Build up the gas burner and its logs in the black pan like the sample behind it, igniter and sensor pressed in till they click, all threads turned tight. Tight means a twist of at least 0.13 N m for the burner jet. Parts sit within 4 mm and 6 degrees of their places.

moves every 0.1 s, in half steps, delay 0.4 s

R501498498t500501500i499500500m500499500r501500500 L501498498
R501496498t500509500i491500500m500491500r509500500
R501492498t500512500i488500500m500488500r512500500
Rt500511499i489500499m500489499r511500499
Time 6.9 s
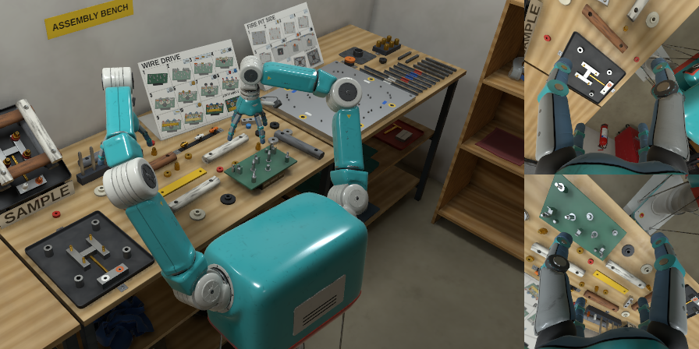C539 R506750622500600500425500434126t500427623i572500623m500572623r428500623e577711617 L426725550500600501575500566126t500573623i573500623m500427623r427500623e444698485

Rt500508499i490500499m500490499r510500499
R503496499t500506500i489500500m500489500r511500500
Rt500505500i488500500m500488500r512500500
Rt500505500i488500500m500488500r512500500
Rt500506500i488500500m500488500r512500500
Rt500508500i488500500m500488500r512500500
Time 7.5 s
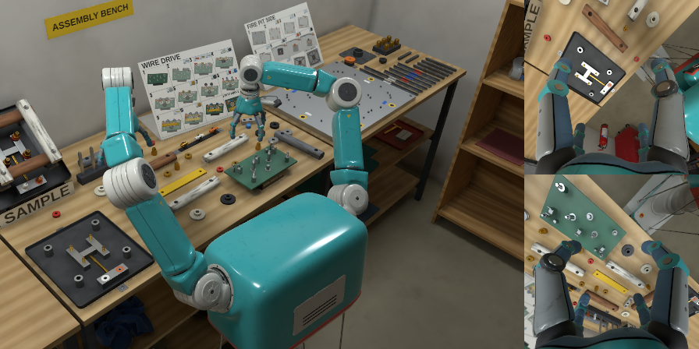C539 R506749621500600500425500434103t500441623i558500623m500558623r442500623e577711616 L425725550500600500575500566126t500573623i573500623m500427623r427500623e443698484

R501494498t500509500i488500500m500488500r512500500
Rt500509500i488500500m500488500r512500500
Rt500511500i489500500m500489500r511500500
Rt500512500i495500500m500495500r505500500
Rt500512500i496500500m500496500r504500500
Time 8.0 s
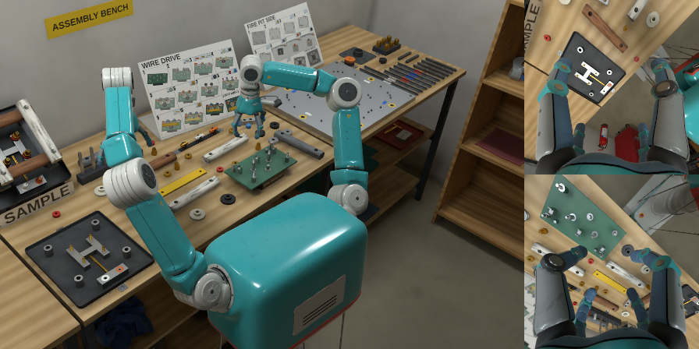C539 R506749622500600500425500434077t500451623i541500623m500541623r459500623e577711616 L425726550500600500575500566126t500573623i573500623m500427623r427500623e443698484

Rt500502500i496500499m500496499r504500499
R503496497t500513496i477500491m500477491r523500491 L503494499
R503488497t500504500i498500500m500498500r502500500e500496504 L503486497e486498498
R503476497t500515495i484500493m500484493r516500493e499488506 L503476497e475494498
R501466498t500498502i511500504m500511504r489500504e500478504 L501468498502500501500e477486498
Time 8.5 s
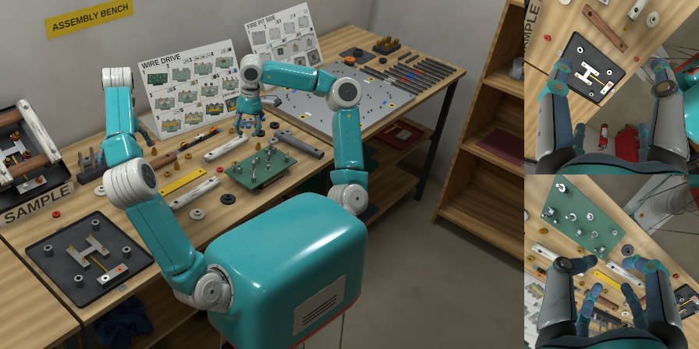C539 R506749621500600500425500434048t500467623i528500623m500528623r472500623e577710616 L425726550500600500575500566126t500573623i573500623m500427623r427500623e443698484

R501460498t500497502e498472504 L501458498e480478500
R501452498i512500504m500512504r488500504e498466504 L502450496e485472504
R501444498e497462501 L502444496e488470508
R503448499e498462499 L501448498e490470509
R501456498502500501500e500464500 L502454501e493468506
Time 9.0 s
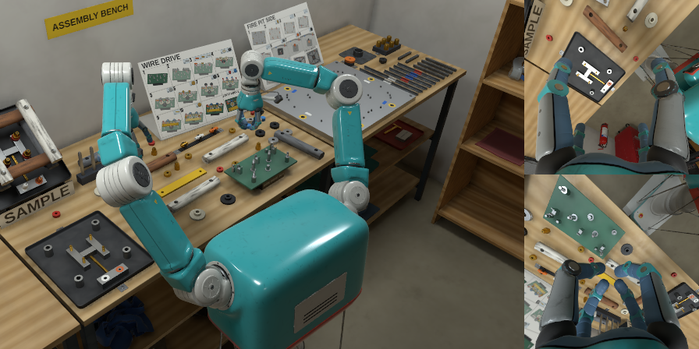C539 R506744621500600500425500434022t500480620i515500619m500515619r485500619e577708617 L426721550500600501575500566126t500573623i573500623m500427623r427500623e440696484

R501460498e499466502 L503458499e494468504
R501456498e498464499 L501458498e494468504
R501458498e498464499 L501460498e495468502
R501458498e500466500 L501458498e494468504
R502460501e499464502 L501458498e494468504
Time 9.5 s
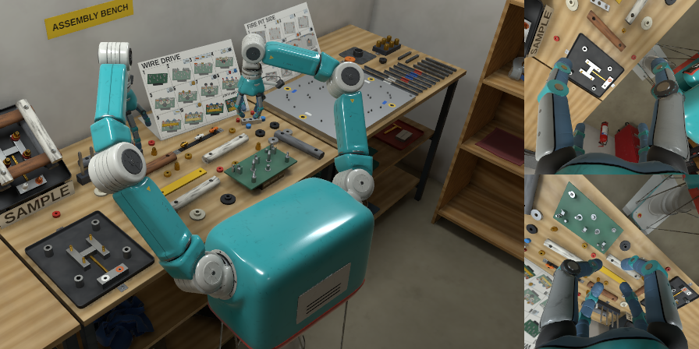C539 R506731621499600500425500434039t500474623i526500623m500526623r474500623e576698617 L426707550500600501575499566126t500573623i573500623m500427623r427500623e437688486

R502458501e499464502 L500458500e496468505
R501458498e499464502 L500460500e497466503
R501458498e499464502 L503458499e500462500
R501458498e497464501 L503458499e504460500
R501460498e499464502 L501460498e502462501
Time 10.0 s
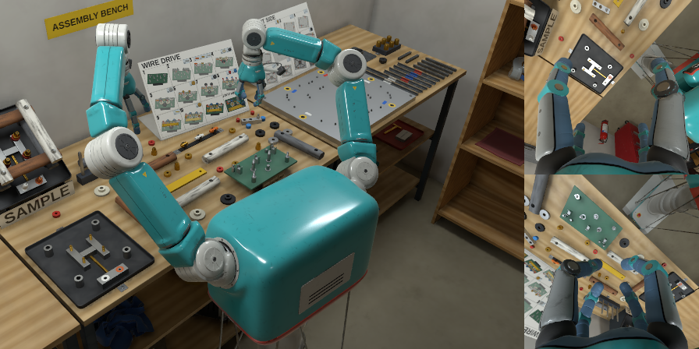C539 R506720621499600501425500434039t500474623i526500623m500526623r474500623e576688617 L426696550500600501575499566126t500573623i573500623m500427623r427500623e435679487

R501458498e499464502 L501458498e502460501
R501458498e499464502 L501458498e500460500
R503458499e499464502 L501458498e500460500
R503460499e498466504 L501458498e500462500
R501458498498500499500e497466503 L501458498e504460502
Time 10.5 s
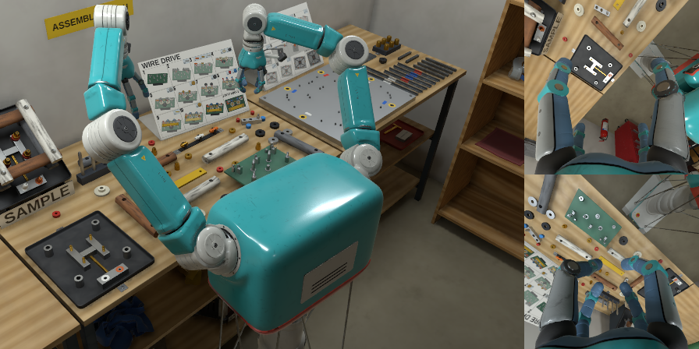C539 R506709621499600501425500434039t500474623i526500623m500526623r474500623e576677617 L426686550500600501575500566126t500573623i573500623m500427623r427500623e436668488

R500458500e497466503 L501458498e502460501
R501462498e498468505 L503462499e496464500
R501470498e501470507 L503470499e493466497
R503480499e501482507 L501480498e493474495
Re499496506 Le496486498
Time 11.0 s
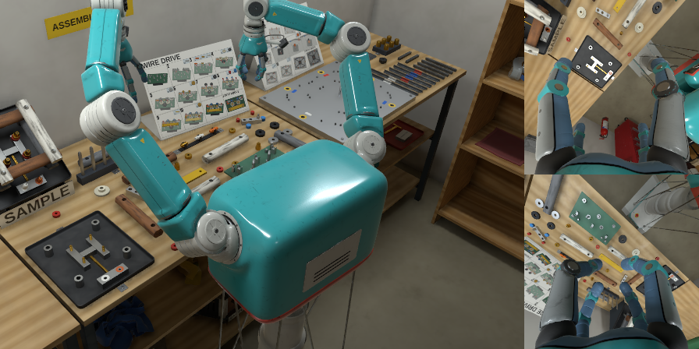C539 R506698621500600500425500434039t500474623i526500623m500526623r474500623e575668618 L426675550500600501575500566126t500573623i573500623m500427623r427500623e436657488

R501496498
hold
L501494498
hold
hold
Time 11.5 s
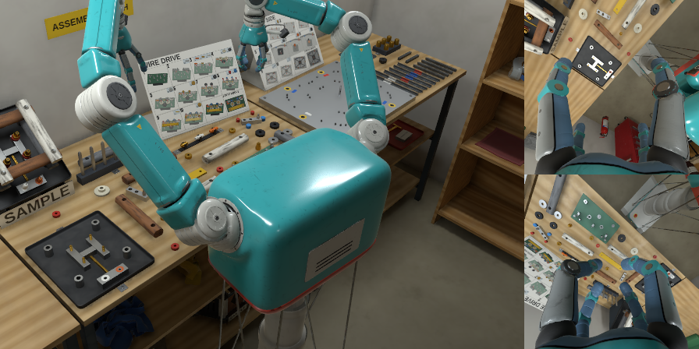C539 R506692621500600500425500434039t500474623i526500623m500526623r474500623e575662620 L426668550500600501575500566126t500573623i573500623m500427623r427500623e435650487

B500500502
B499500507
B499500515
B499500522
R502496496 B498501527
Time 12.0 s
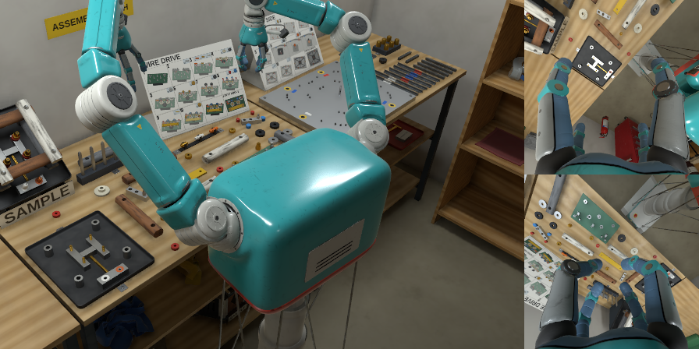C539 R506692621500600500425500434039t500474623i526500623m500526623r474500623e575662620 L425668550500600501575499566126t500573623i573500623m500427623r427500623e435650487

B497502533
B497503538
B497504544
R498498499 L499498497 B496506549
B496507556
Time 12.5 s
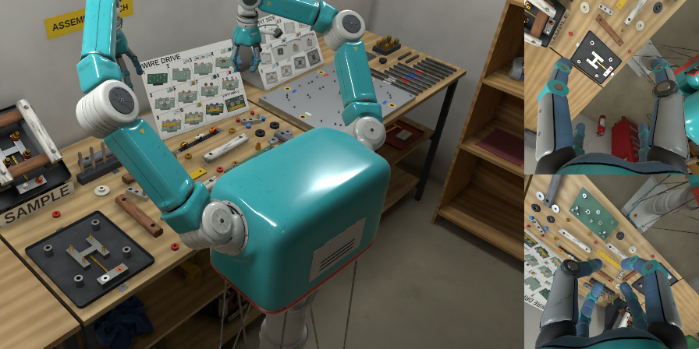C539 R501692619500600500429500430039t500474623i526500623m500526623r474500623e569662621 L424668544500600501572500570126t500573623i573500623m500427623r427500623e437650481

B495508562
R498496499 B495510565
B495512572
B495514576
L498498499 B495516580
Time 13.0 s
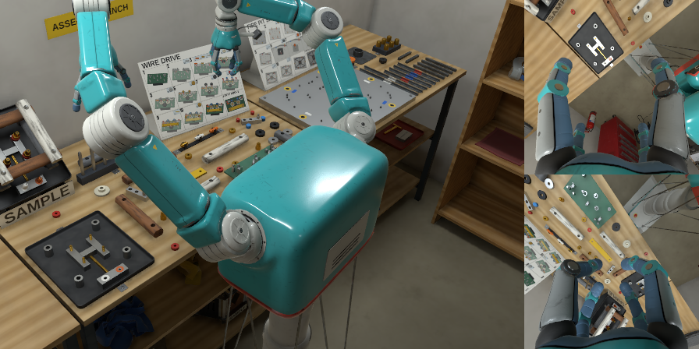C539 R485692611500600500441500419039t500474623i526500623m500526623r474500623e552662625 L422668524500600501559500581126t500573623i573500623m500427623r427500623e445650464

R501498498 B495518586
L501498498 B496520590
B497523594
L499498497500498500500 B498525595
R498498499 B498527592
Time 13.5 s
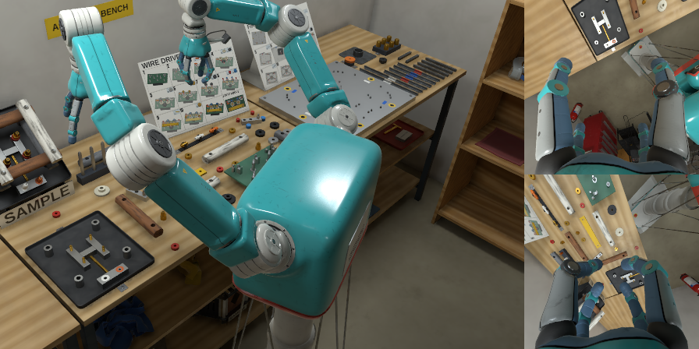C539 R465692595500600500462500408039t500474623i526500623m500526623r474500623e528662624 L425668496499600501538499592126t500573623i573500623m500427623r427500623e462650443

B498530589
B498533585
B497535583
B497538582
B496540582
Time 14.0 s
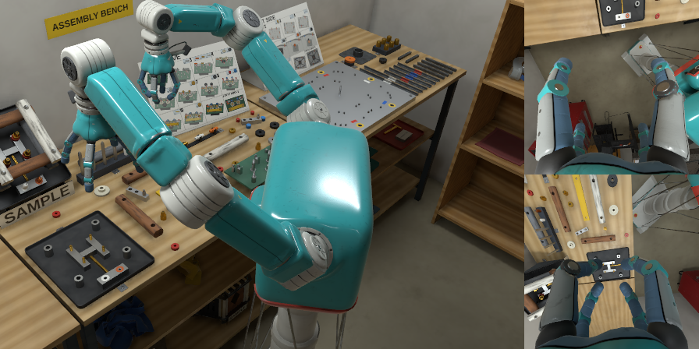C539 R445692567500600500493500400039t500474623i526500623m500526623r474500623e494662614 L438668460499600500506500600126t500573623i573500623m500427623r427500623e489650422

B497543577
B496546573
B496548567
B496551563
B496553564
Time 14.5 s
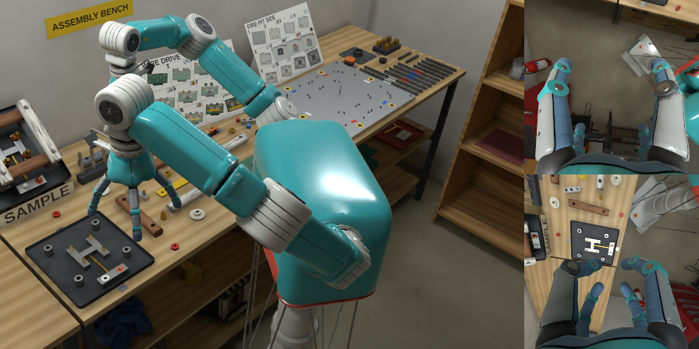C539 R432692534500600500525500403039t500474623i526500623m500526623r474500623e464662595 L459668431499600500475500597126t500573623i573500623m500427623r427500623e520650411

B496556554
R501498498 B496559545
B495560545
B495563541
B495565537
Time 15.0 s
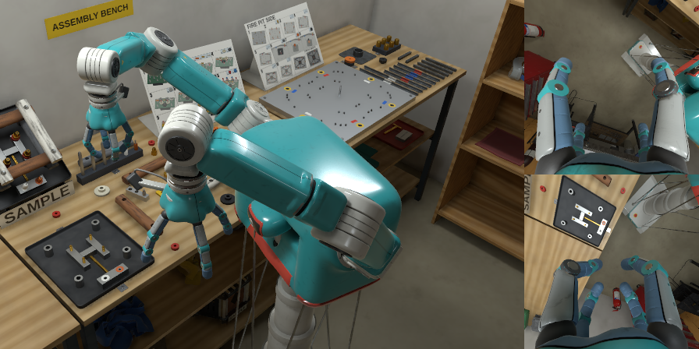C539 R429692502500600500552500415039t500474623i526500623m500526623r474500623e442662569 L485668411499600500448500585126t500573623i573500623m500427623r427500623e549650409

B495566533
L498498499 B495568523
R498498504 L497496503500502500500 B495570515
B494570516
B494571519
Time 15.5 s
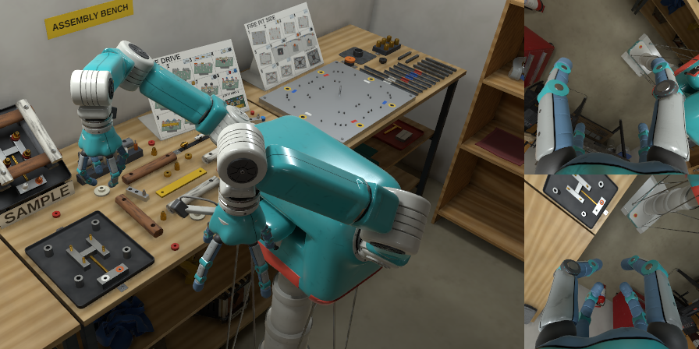C539 R432692480500600500568500426039t500474623i526500623m500526623r474500623e431662548 L505668401499600500432500573126t500573623i573500623m500427623r427500623e568650412

B494570522
B495571519
B488571520
L501498503 B474571531
B460569554
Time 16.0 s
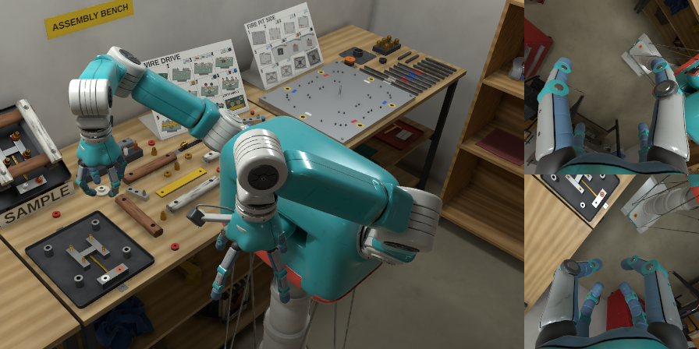C539 R433692474500600500572499430039t500474623i526500623m500526623r474500623e429662543 L510668399499600500429500570126t500573623i573500623m500427623r427500623e573650414

R519490511 L520490513 B452568568
B452568571
B456569570
B467568563
R496498498 B483568550
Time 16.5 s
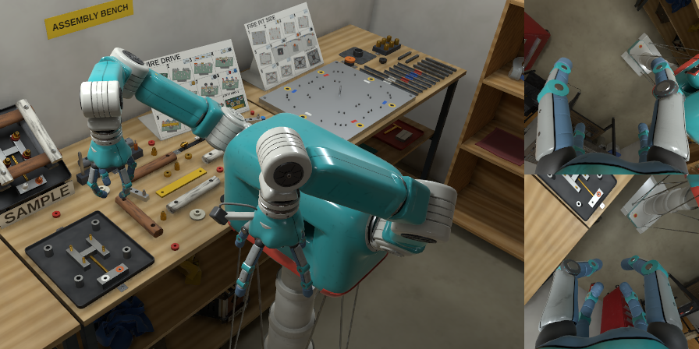C539 R441692475501600500575499434039t500474623i526500623m500526623r474500623e434662545 L522669405500600500425500566126t500573623i573500623m500427623r427500623e585650423

B492569534
L493500495 B486569516
R497500501 B473568498
R507492518 L508492517 B461568484
L513488525 B455565480
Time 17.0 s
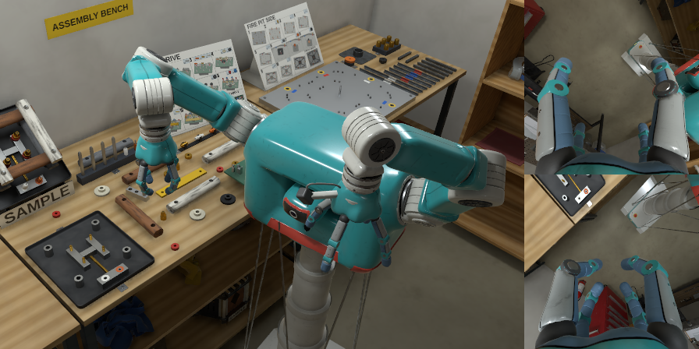C539 R461691478500600500583500444039t500474623i526500623m500526623r474500623e444662544 L550668419499600499417499556126t500573623i573500623m500427623r427500623e608650443

B455562481
B462560487
B475560497
B491561511
L502498495
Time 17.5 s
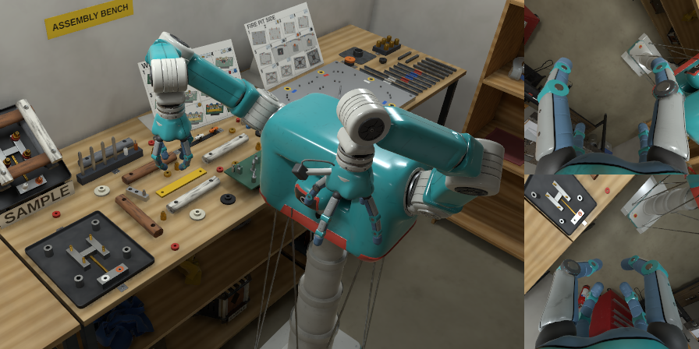C539 R467691505500600499576499435039t500474623i526500623m500526623r474500623e458662573 L550668436499600500424500565126t500573623i573500623m500427623r427500623e611650454

R504498491
hold
R494498508
L496494514
hold
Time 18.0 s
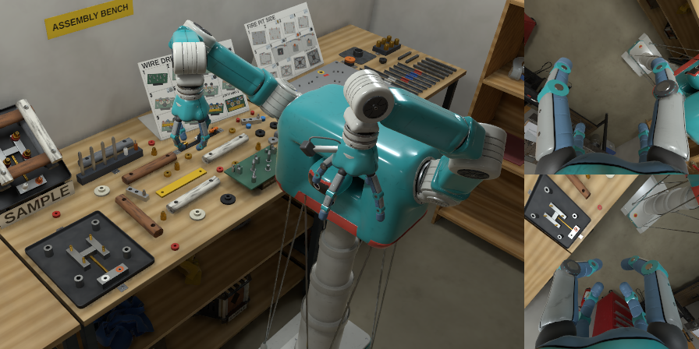C539 R474692516500600499575499434039t500474623i526500623m500526623r474500623e467662584 L555668446499600499425500566126t500573623i573500623m500427623r427500623e617650463

R510496493 L511498496
hold
hold
R493500506 B499501494
R492506509 L498494510
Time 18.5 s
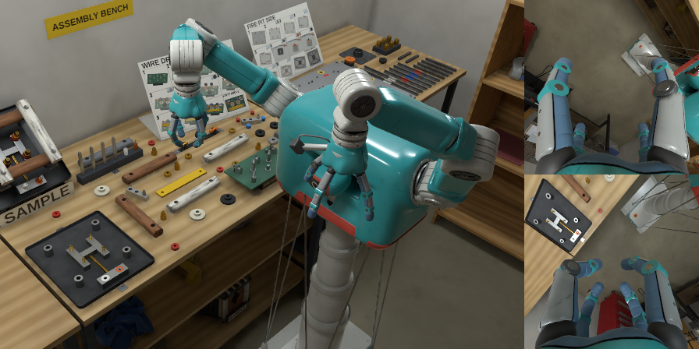C539 R472692521500600499572499431039t500474623i526500623m500526623r474500623e468662589 L550668447499600499428500569126t500573623i573500623m500427623r427500623e612650461

R493530501 L514490502
R465560500500502504500 L503500497
R436600507 L489500500
R428626514500500504500
R438646523501494507500 L508494506
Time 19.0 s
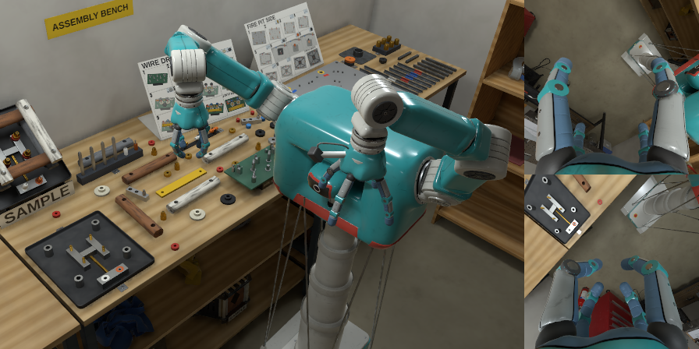C539 R474693514501600500576500435039t500474623i526500623m500526623r474500623e466662582 L557668445499600500424500565126t500573623i573500623m500427623r427500623e619650463

R446662533501490507500 L513496501
R450672548503488503500
R460676566502484501500
R480666576500482500500 L501498503
R502642580499482497500
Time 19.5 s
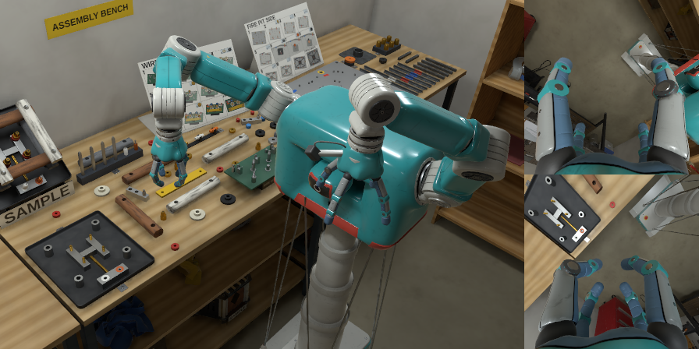C539 R458722517496600501576503435039t500474623i526500623m500526623r474500623e457675589 L555668445499600500425500566126t500573623i573500623m500427623r427500623e617650463

R518620578500482496500
R525596568499484493500
R523574556499488493500
R518544538499492497500
R513520521499494497500
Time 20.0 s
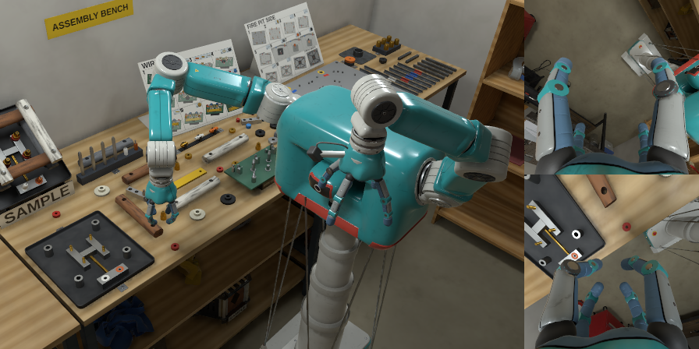C539 R450769535496600501585504447039t500474623i526500623m500526623r474500623e449694603 L556668444499600500425499566126t500573623i573500623m500427623r427500623e617650462

R506504507
hold
hold
hold
R503514499
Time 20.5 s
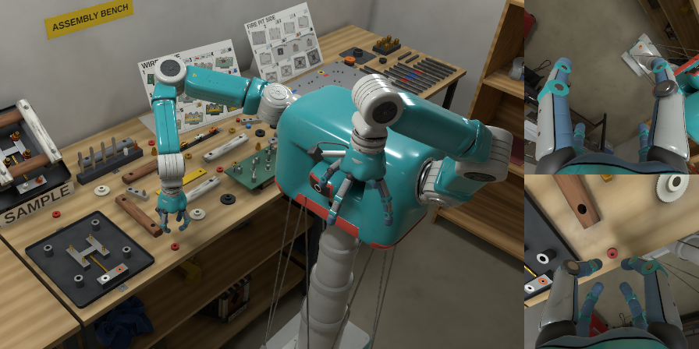C539 R455787547500600500590500457039t500474623i526500623m500526623r474500623e448701612 L556668444499600500425499566126t500573623i573500623m500427623r427500623e617650462

R501536498
R500558500
R500568500
R502562501
R502548501
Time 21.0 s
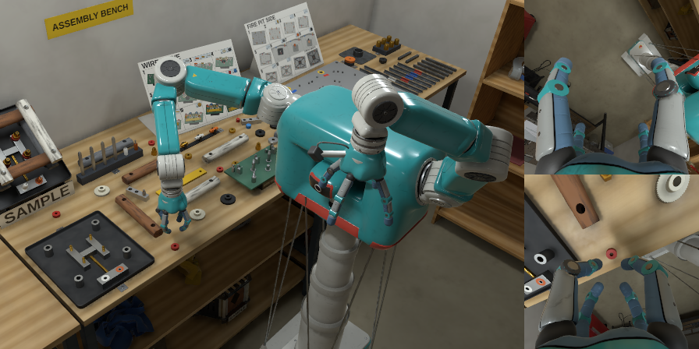C539 R456788547500600500590500457039t500474623i526500623m500526623r474500623e448702611 L556668444499600500425499566126t500573623i573500623m500427623r427500623e617650462

R503534503499502502500
R503522503
R501510503
hold
hold
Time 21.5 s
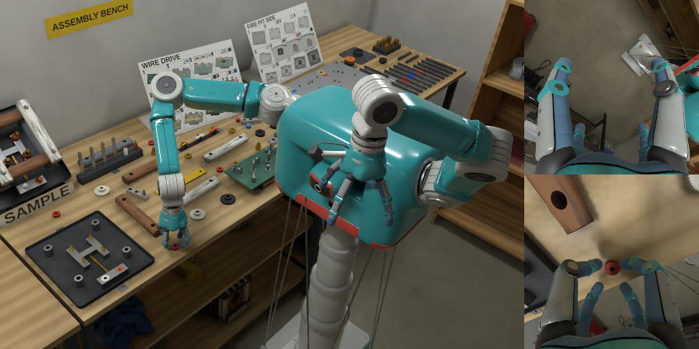C539 R455805547501600500590499457039t500474623i526500623m500526623r474500623e446711606 L556668444499600500425499566126t500573623i573500623m500427623r427500623e618650462

hold
Rt500506500i495500500m500495500r505500500
hold
Rt500506500i495500500m500495500r505500500
Rt500506500i495500500m500495500r505500500
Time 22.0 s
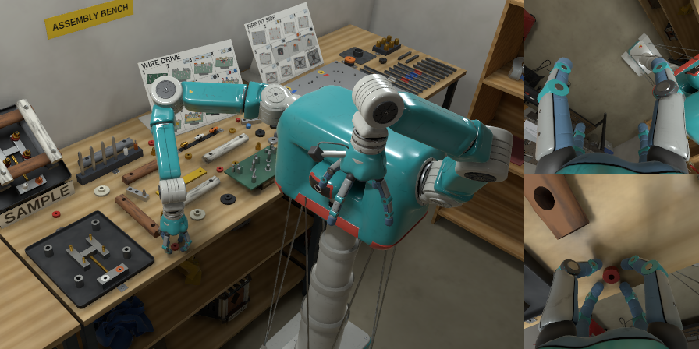C539 R456808547500600500590500456039t500474623i526500623m500526623r474500623e446713606 L556668444499600500425499566126t500573623i573500623m500427623r427500623e618650462

R500498500t500506500i495500500m500495500r505500500
Rt500506500i495500500m500495500r505500500
Rt500502500i495500500m500497500r505500500
Rt500500499i494500500m500500499r506500500
Rt500506497i494500497m500493497r506500497
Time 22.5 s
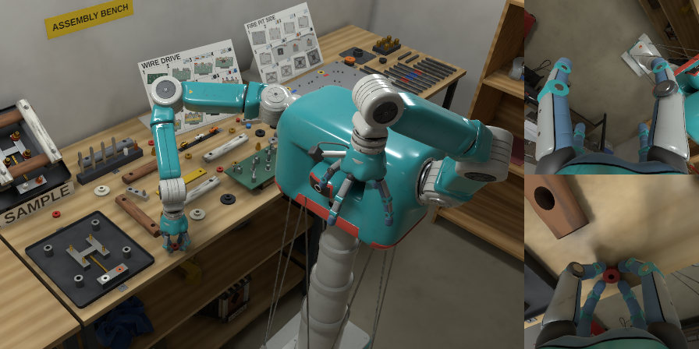C539 R456808547500600500590500456027t500481623i521500623m500521623r479500623e446713606 L556668444499600500425499566126t500573623i573500623m500427623r427500623e618650462

Rt500513494i485500492m500483492r515500492
Rt500518490i477500485m500474486r524500485
Rt500518490i475500484m500473484r525500484
R502486501
R502464501
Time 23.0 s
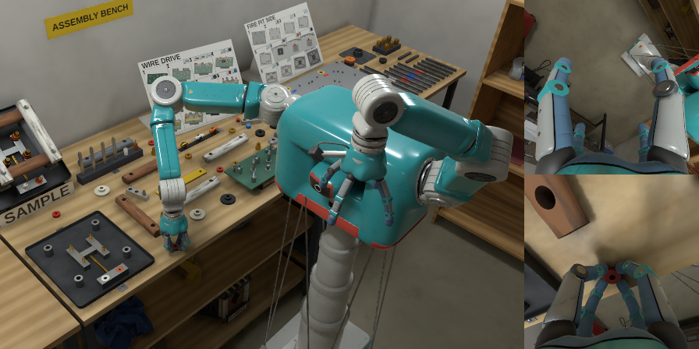C539 R456808547500600500590500456022t500484623i517500624m500519623r483500624e446713606 L556668444499600500425499566126t500573623i573500623m500427623r427500623e618650462

R497440503
R489424504
R461428514500504500500
R421448531500510500500
R393470540500512500500
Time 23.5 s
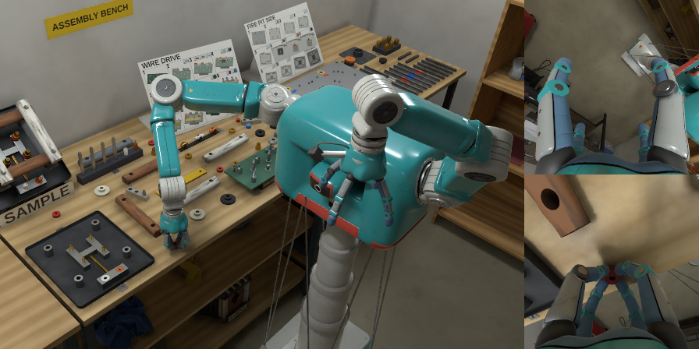C539 R456805547500600500590500456018t500486623i515500623m500517623r484500623e446711607 L556668444499600500425499566126t500573623i573500623m500427623r427500623e618650462

R382484544500512500500
R385490543500514500500
R394492538502512501500
R413494534502510501500e497506492
R438496523500508500500e498504490
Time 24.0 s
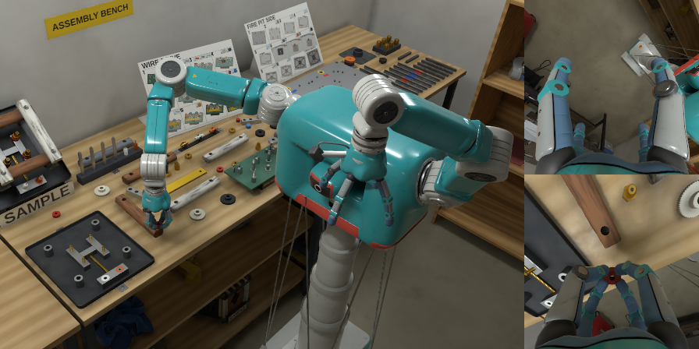C539 R440790552500600500587500451018t500486623i515500623m500517623r484500623e448703617 L556668444499600500425499566126t500573623i573500623m500427623r427500623e618650462

R463496514e499502493
hold
hold
hold
hold
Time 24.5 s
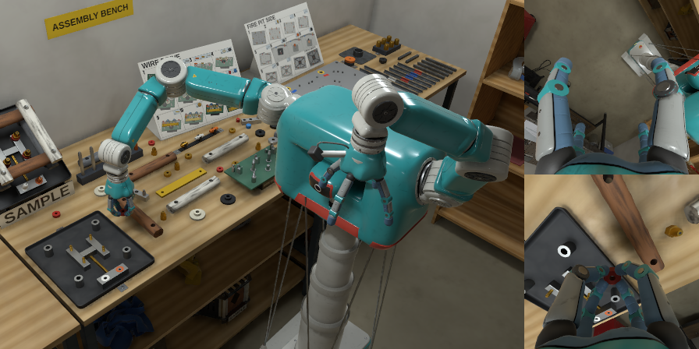C539 R413789562501600500581500442018t500486623i515500623m500517623r484500623e448705618 L556668444499600500425499566126t500573623i573500623m500427623r427500623e618650462

B504500500
B514500499
B528500496
B541499490
B550499486
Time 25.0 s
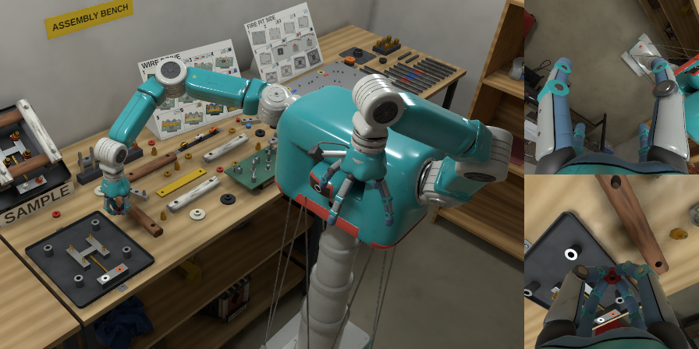C539 R412789562500600500581500442018t500486623i515500623m500517623r484500623e448705617 L556668444499600500425499566126t500573623i573500623m500427623r427500623e617650462

B555498485
R501496503 B556497485
L506494507 B552497489
B545496495
B533496498
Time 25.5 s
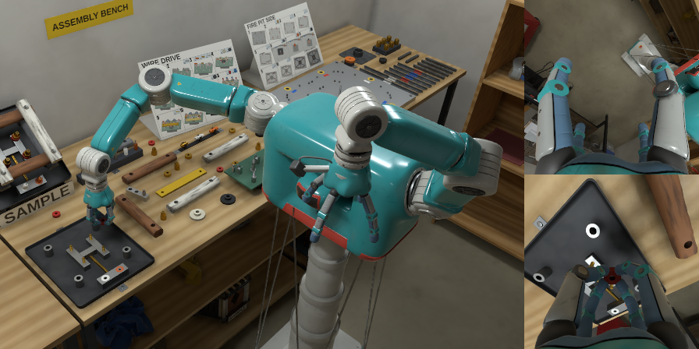C539 R400789548500600500582500442018t500486623i515500623m500517623r484500623e436705603 L545668430499600500424499566126t500573623i573500623m500427623r427500623e606650449

B519496503
hold
hold
hold
hold
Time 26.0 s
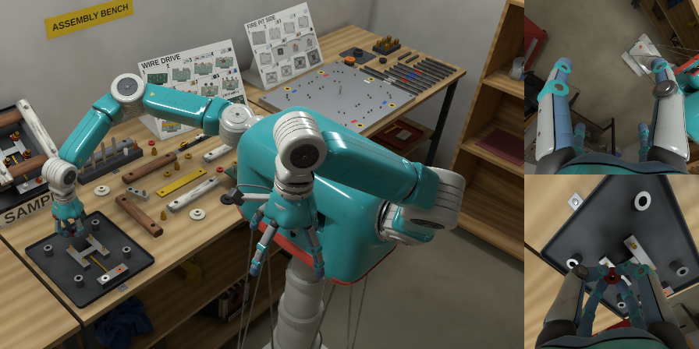C539 R383789537501600501579500438018t500486623i515500623m500517623r484500623e422705591 L521669412500600500428499569126t500573623i573500623m500427623r427500623e585650428

hold
hold
hold
hold
hold
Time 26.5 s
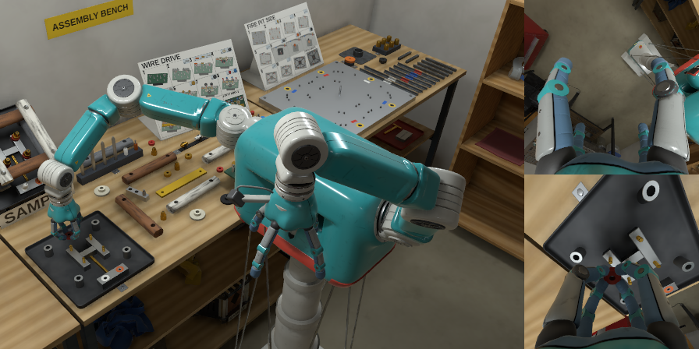C539 R382789534500600500579500439018t500486623i515500623m500517623r484500623e420705587 L523668411499600500427499568126t500573623i573500623m500427623r427500623e585650428

hold
R499496502 B500500500
R499496502
R499498502
R500498500
